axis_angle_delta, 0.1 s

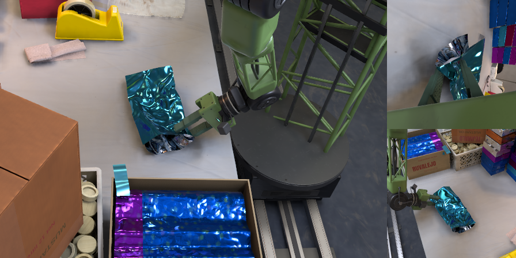R 699 -49 774, 63 -46 -63, 51 -38 77, 36. Base. Camera 1455 486 1821, -56 -37 -74, -65 75 13

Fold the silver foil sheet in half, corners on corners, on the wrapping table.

position: -0.3 0.3 -1.0; rotation: -0.62 -0.79 0.00 3.5; gripper: 0.6
base: 0.0 0.0 0.0
